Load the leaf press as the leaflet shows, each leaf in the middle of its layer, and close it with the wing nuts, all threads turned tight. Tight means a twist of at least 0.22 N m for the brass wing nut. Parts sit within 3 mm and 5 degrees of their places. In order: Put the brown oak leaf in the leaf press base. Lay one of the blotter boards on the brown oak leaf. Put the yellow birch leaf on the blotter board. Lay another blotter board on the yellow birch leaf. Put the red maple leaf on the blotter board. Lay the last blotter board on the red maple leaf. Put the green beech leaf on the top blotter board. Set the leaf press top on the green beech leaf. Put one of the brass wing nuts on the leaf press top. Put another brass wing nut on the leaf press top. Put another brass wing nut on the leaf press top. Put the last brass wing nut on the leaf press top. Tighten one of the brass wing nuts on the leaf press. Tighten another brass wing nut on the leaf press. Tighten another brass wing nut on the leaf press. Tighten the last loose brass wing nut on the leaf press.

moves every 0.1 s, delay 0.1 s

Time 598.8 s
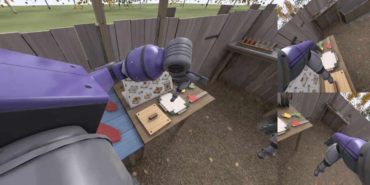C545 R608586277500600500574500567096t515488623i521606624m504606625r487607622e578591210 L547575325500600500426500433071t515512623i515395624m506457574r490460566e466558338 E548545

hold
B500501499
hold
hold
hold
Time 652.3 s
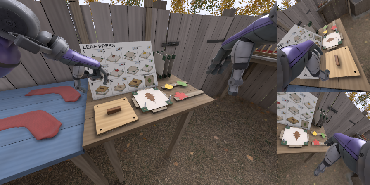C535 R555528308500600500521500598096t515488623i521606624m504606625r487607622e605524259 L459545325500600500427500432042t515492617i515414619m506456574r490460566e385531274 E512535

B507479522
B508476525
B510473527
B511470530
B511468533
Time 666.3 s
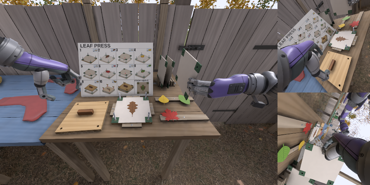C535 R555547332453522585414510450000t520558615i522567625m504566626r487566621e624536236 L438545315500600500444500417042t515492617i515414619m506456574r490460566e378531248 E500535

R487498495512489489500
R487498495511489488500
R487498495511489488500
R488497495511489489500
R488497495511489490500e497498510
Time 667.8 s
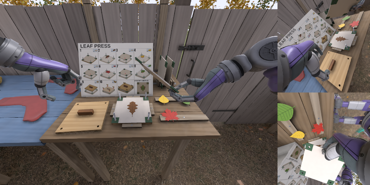C535 R532545326418517555482583447000t520558615i522567625m504566626r487566621e617537255 L438545315500600500444500417042t515492617i515414619m506456574r490460566e378532248 E500535

R480510508511489489500
R479511508512489489500
R479511509512490489500e486498520
R480511509511490490500e486497519
R480511509511489489500
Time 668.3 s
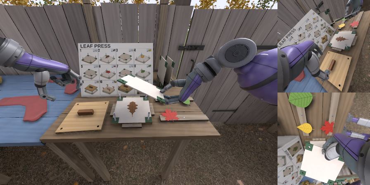C535 R521551330412524542509593466000t520558615i522567625m504566626r487566621e610538267 L438545315500600500444500417042t515492617i515414619m506456574r490460566e378532248 E500535

R479511509511489489500
R479510508511490489500
R481510507510491490500
R489506505506494494500
R496501502503498498500
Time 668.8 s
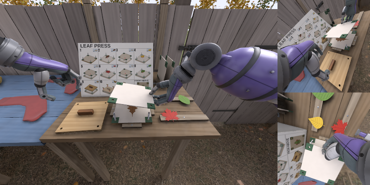C535 R511557333411534530532594487000t520558615i522567625m504566626r487566621e601537277 L438545315500600500444500417042t515492617i515414619m506456574r490460566e378531248 E500535

hold
hold
hold
R499507501502500496500
R498513502504499491500
R497514502504499490500
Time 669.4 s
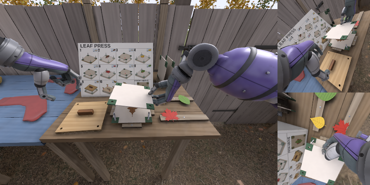C535 R510557334412535531533594489000t520558615i522567625m504566626r487566621e600537278 L438545315500600500444500417042t515492617i515414619m506456574r490460566e378531248 E500535

R497511501503500491500
R498507500502500494500
hold
hold
hold
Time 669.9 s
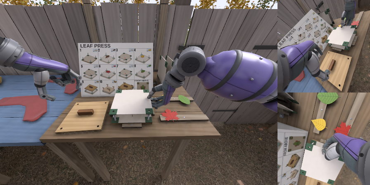C535 R509564334417546532547588495000t520558615i522567625m504566626r487566621e597536281 L438545315500600500444500417042t515492617i515414619m506456574r490460566e378531248 E500535

R500500500
R500502500500500501500
R501504500
R501505500
R500506500
R500506500
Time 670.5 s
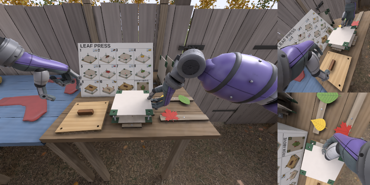C535 R509565334417545532546589495000t520558615i522567625m504566626r487566621e597537281 L438545315500600500444500417042t515492617i515414619m506456574r490460566e378531248 E500535

R500506500500500499500
R499505500500500498500
R499505500500500497500
R499505500500500496500
R499505500500500496500
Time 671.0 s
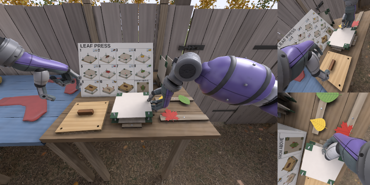C535 R509568334418548532549587495000t520558615i522567625m504566626r487566621e597538281 L438545315500600500444500417042t515492617i515414619m506456574r490460566e378531248 E500535

R499504500500500496500
hold
R500501500
hold
hold
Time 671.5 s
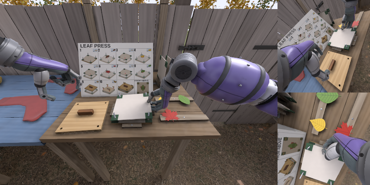C535 R509570334421552532553585495000t520558615i522567625m504566626r487566621e595537282 L438545315500600500444500417042t515492617i515414619m506456574r490460566e378531248 E500535

Rt499499501i500499500m500500499r500501500
Rt496477507i500499500r501502501
Rt497476507i500499500r501503501
Rt498476506
Rt499491502r500499500
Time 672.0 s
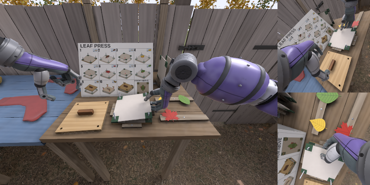C535 R509570334421552532553585495014t517537622i522567625m504566625r488568622e595537282 L438545315500600500444500417042t515492617i515414619m506456574r490460566e378531248 E500535

Rt500502500
Rt500507499
Rt501506499
Rt500504499
Rt500502499
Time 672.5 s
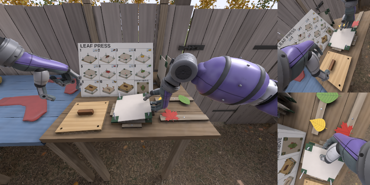C535 R509570334420552532553585495013t517539622i522567625m504566625r488567622e595537282 L438545315500600500444500417042t515492617i515414619m506456574r490460566e378531248 E500535

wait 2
R503499501
R506499501
R509499502
R509499502
R509498503
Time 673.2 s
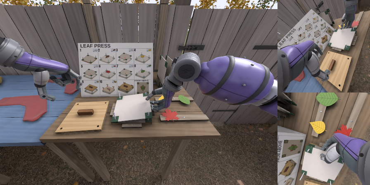C535 R512570335420552532553585495012t517539621i522567625m504566625r488567622e596537281 L438545315500600500444500417042t515492617i515414619m506456574r490460566e378531248 E500535

R510498503
R510496504
R509494504
R509489503t500498501
R510486502500501500500t499495502
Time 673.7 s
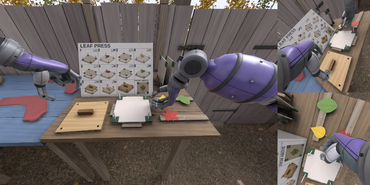C535 R517567337420552532553585495012t517539621i522567625m504566625r488567622e599537279 L438545315500600500444500417042t515492617i515414619m506456574r490460566e378531248 E500535

R509488500497506501500t499494503
R508492497494511502500t499495502e502492498
R507495495492514502500t499497501
R506495495492515502500
R506495495492515502500
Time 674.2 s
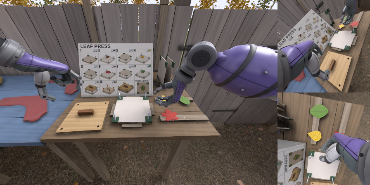C535 R522563336425553540549585479019t516533624i522567625m504566625r488567622e600534278 L438545315500600500444500417042t515492617i515414619m506456574r490460566e378532248 E500535

R507495495492515502500
R507495495492514502500t500499500
R506494496492514502500
R506494496492514502500
R506495496492514502500
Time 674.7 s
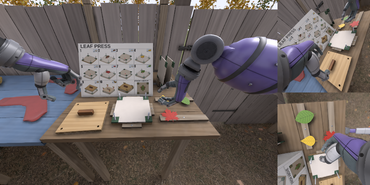C535 R526560334436557551536582455020t515532624i522567625m504566625r488567622e601532278 L438545315500600500444500417042t515492617i515414619m506456574r490460566e378532248 E500535

R507495496492514502500
R506495496492515502500
R506494496492515502500
R506495496492513502500
R504497498495508501500
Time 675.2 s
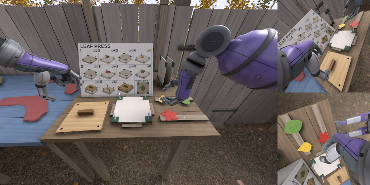C535 R529557332448563558518574436020t515531624i522567625m504566625r488567622e601530277 L438545315500600500444500417042t515492617i515414619m506456574r490460566e378532248 E500535

R501499499
hold
R500500500500500500500
Ri500501500
Rt500495501i500506501m500496498r500499499
Rt499482503i498518503m501484486r500488492
Rt500468501i496528501m501480470r502474473
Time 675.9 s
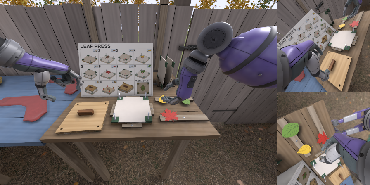C535 R530557332451564559514572433021t515530624i522569625m504565624r488566622e601529277 L438545315500600500444500417042t515492617i515414619m506456574r490460566e378532248 E500535

Rt500465498i495528498m502483461r502477458
Rt500474496i495520496m501494467r502489456
Rm501499482
Rm500500493r500500491
Rm500500497r500500497
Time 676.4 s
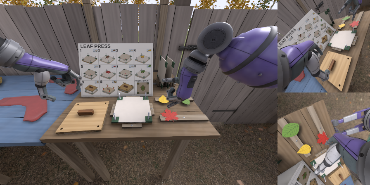C535 R530557332451564559514572433070t515489623i515605624m506543576r490540568e601529277 L438545315500600500444500417042t515492617i515414619m506456574r490460566e378532248 E500535

R500500500499501500500t501507501i500497501
R500502502497507501500t501513501i500492501
R500503504494513503500t500514500i500489501
R500503505492516503500t500512495i500488499e498497502
R500502505491517503500t500511488i500488490
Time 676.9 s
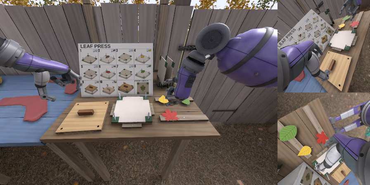C535 R530558332455566560506569428055t515500624i515596625m506544574r490540566e601530278 L438545315500600500444500417042t515492617i515414619m506456574r490460566e378532248 E500535

R499502505491517503500t500504494i500490489
R499503505491516503500t500502495i500496493
R500504505492516503500t500503496i500499499
R500503505492517503500t500507495i500496500m500500499r500500499
R500502505492516503500t500501499i500499499m501500500r500500499
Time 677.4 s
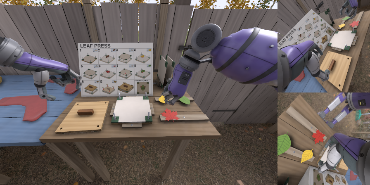C535 R531559335472575560476555420036t516512613i515583616m506544574r490540566e598528280 L438545315500600500444500417042t515492617i515414619m506456574r490460566e378531248 E500535

R500503505492516503500t499503500i500496498m500500499r500500499
R500503505492517503500t500498500i500501500m500500501r500500501
R500503505492517503500t500503499i500497500m500500499r500500499
R500503505492516503500t501507498i501494499m500500497r500500497
R501503506492516503500t500508498i501492498
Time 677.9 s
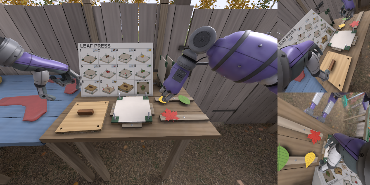C535 R531561338484582555451542424032t515514612i515580615m506544574r490540566e596529282 L438545315500600500444500417042t515492617i515414619m506456574r490460566e378531248 E500535

R501503506491516503500t499495500i499504498m500500502r500500502
R500503506491516503500i499507499
R500503506492516503500
R501503506492516503500
R501503506492517503500
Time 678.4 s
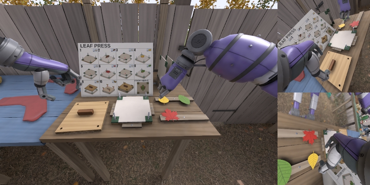C535 R532563341495590543426526438035t515512611i515581612m506544574r490540566e594530283 L438545315500600500444500417042t515492617i515414619m506456574r490460566e378531248 E500535

R500503506492517503500
R500503506492516503500
R501503506492516503500
R501503506492516503500
R501503506492516503500
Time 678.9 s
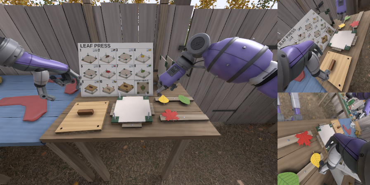C535 R533565343502596529409514461035t515512611i515581612m506544574r490540566e593531284 L438545315500600500444500417042t515492617i515414619m506456574r490460566e378531248 E500535

R501503506492516503500
R501503506492517503500
R502504506492516503500e500498500
R502504506492516503500
R501503507492516503500
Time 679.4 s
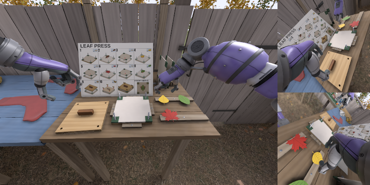C535 R534567346503599513401504489035t515512611i515581612m506544574r490540566e592531285 L438545315500600500444500417042t515492617i515414619m506456574r490460566e378532248 E500535

R501505506492516503500
R501511505493514502500
R502518504495511502500
R501521503498506501500
R501521501
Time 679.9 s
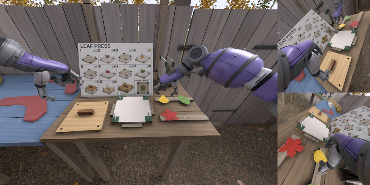C535 R534573348500600500401500513035t515512611i515581612m506544574r490540566e592533284 L438545315500600500444500417042t515492617i515414619m506456574r490460566e378532248 E500535

R500513500500500500500
R500504500
hold
hold
hold
R500503500500501500500
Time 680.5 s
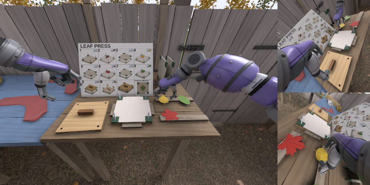C535 R534577348500600500401500514035t515512611i515581612m506544574r490540566e593536284 L438545315500600500444500417042t515492617i515414619m506456574r490460566e378532248 E500535

R499506500
R499507500500501500500
R499505500
R500504500
R500504500
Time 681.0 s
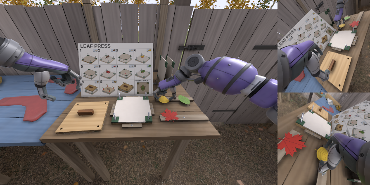C535 R534580348500600500401500515035t515512611i515581612m506544574r490540566e593537284 L438545315500600500444500417042t515492617i515414619m506456574r490460566e378532248 E500535

hold
R500504500t501501500
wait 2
R500506500t501505496i501495496
R500507500
R501508500
R500506500t500502499i500501499
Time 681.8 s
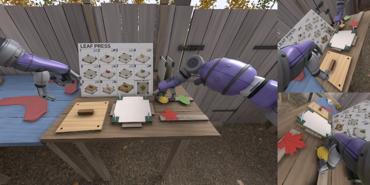C535 R534581349500600500401500515029t516516607i516578608m506544574r490540566e593538284 L438545315500600500444500417042t515492617i515414619m506456574r490460566e378532248 E500535

R500506499i500498499m500500499r500500499
Rt500503500i500497500m500500497r500500497
Ri501495500
Rm500500497r500500497
Rm500500497r500500497
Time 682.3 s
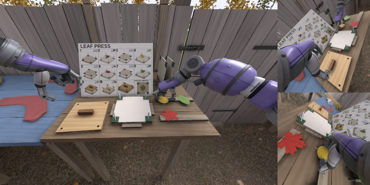C535 R534581349500600501401500516029t516517607i516578607m506544571r490540563e593538284 L438545315500600500444500417042t515492617i515414619m506456574r490460566e378532248 E500535

hold
R500505500m500500497r500501498
R500502500
R500498500
R500494500
R500489500i500496499m500500499r500501499
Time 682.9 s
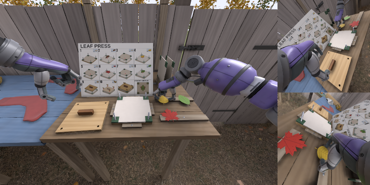C535 R534581348500600500401500515029t516516607i516578608m506544567r490541560e593538284 L438545315500600500444500417042t515492617i515414619m506456574r490460566e378532248 E500535

R500482500
R500476499
R495470498t501504499
R489467495500499500500
R476475490500497500500
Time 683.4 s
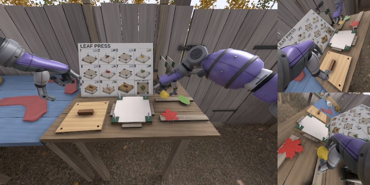C535 R533570348500600500401500515029t516516607i516578608m506544566r490542559e593533284 L438545315500600500444500417042t515492617i515414619m506456574r490460566e378532248 E500535

R464487484500495500500
R456495481500494500500
R452499479500494500500
R450501479500494500500
R452502479500495501500
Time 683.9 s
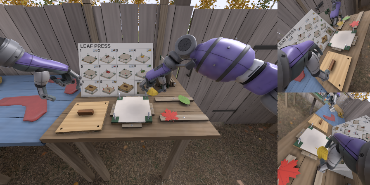C535 R514563340500600501400500507029t516517607i516578608m506544566r490542559e586530288 L438545315500600500444500417042t515492617i515414619m506456574r490460566e378532248 E500535

R456507480500495501500e480499510
R463513484500496500500
R477518490500497500500
R490521495
R497515498
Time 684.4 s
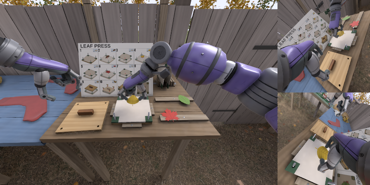C535 R493568331500600501400500499029t516517607i516578608m506544566r490542559e577530293 L438545315500600500444500417042t515492617i515414619m506456574r490460566e378532248 E500535

R500505500
hold
hold
R500500500t499504499
hold
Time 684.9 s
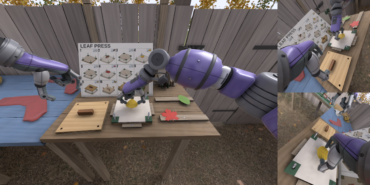C535 R492572330500600501400500498029t516517607i516578608m506544566r490542559e577532293 L438545315500600500444500417042t515492617i515414619m506456574r490460566e378532248 E500535

R500501500
R500508501
R500515503500501501500
R500516502
R501513501
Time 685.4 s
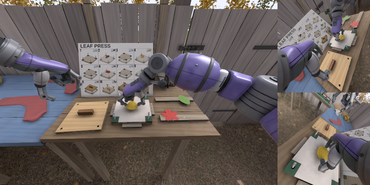C535 R492575331499600500400499499029t515517607i516578608m506544566r490542559e577534293 L438545315500600500444500417042t515492617i515414619m506456574r490460566e378532248 E500535

R500509501
R500506501
R500503500
hold
hold
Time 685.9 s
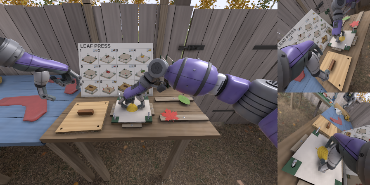C535 R492579331499600501400499499029t515517607i516578608m506544566r490542559e577537293 L438545315500600500444500417042t515492617i515414619m506456574r490460566e378532248 E500535

R501500499500501500500
R501499498500502500500
R501500499
R500501500
hold
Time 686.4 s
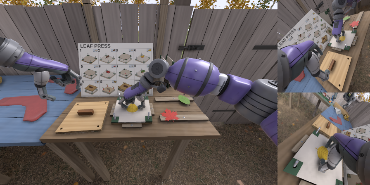C535 R492579331499600501400499501029t515517607i516578608m506544566r490542559e578536292 L438545315500600500444500417042t515492617i515414619m506456574r490460566e378532248 E500535

hold
Rt500502500i500498500
R500500500t499500500i500499500
R500499500t500499500i500501502
Rt500498500i500502503
R500499500t500497501i499503504
hold
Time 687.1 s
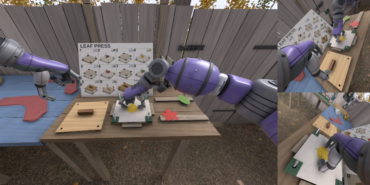C535 R493579331499600501400499501030t515516607i516578609m506544566r490542559e578536292 L438545315500600500444500417042t515492617i515414619m506456574r490460566e378532248 E500535

hold
Ri499504502
Rt499498504i499507506
R500501501t500494509i500509510m500500504r500499503
R500500500t500495508i500510510m500500506r500499505
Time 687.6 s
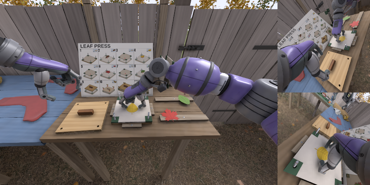C535 R492578331498600501400498501034t514512611i515579614m506544566r490542559e578536292 L438545315500600500444500417042t515492617i515414619m506456574r490460566e378532248 E500535

R500500500i500514507m500500506r500499505
R499498500i500513503r500499504
R499490500i500512501m500500502
R500480500
R507472500i499495497
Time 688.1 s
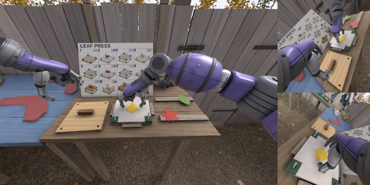C535 R493573331499600501400499501045t515508617i516594623m506543573r490540566e578534292 L438545315500600500444500417042t515492617i515414619m506456574r490460566e378532248 E500535

R514470500i499492496
R517470500
R517471501i500498498
R510482500
R503493500
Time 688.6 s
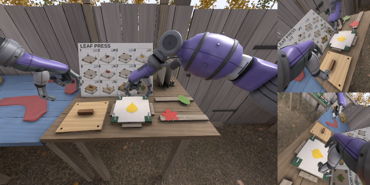C535 R499559331499600501400499501042t515508617i515586618m506543574r490540566e581527291 L438545315500600500444500417042t515492617i515414619m506456574r490460566e378532248 E500535

hold
hold
hold
Rt501498502i501503503m500500505r500500501
Rt501492505i502509506m499503521r500498513
Rt501486506i504515506m498524542r498511539
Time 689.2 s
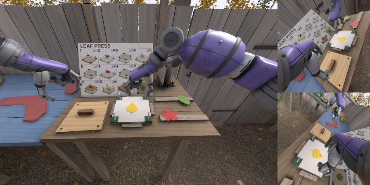C535 R500557331499600501400499501044t515507618i515588620m506543577r490540567e582526291 L438545315500600500444500417042t515492617i515414619m506456574r490460566e378532248 E500535

Rt496484503i505511503m498555543r497547553
Rt499489501i504509500m499552527r497564539
Rt502494500m500537507r500546514
Rt502498500m500516500r501524499
Rr500510498
